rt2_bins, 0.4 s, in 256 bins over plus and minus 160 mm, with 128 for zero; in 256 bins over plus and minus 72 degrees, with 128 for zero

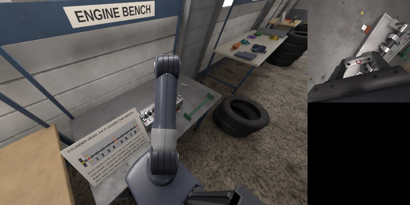R 463 -377 184, 0 0 -100, -66 -75 0, 75. Base. Head -40 48. Camera 1 101 778, 51 -43 -74, -65 -76 0

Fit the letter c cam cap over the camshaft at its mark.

0 94 64 141 128 128 77 103 128 128 128 128 128
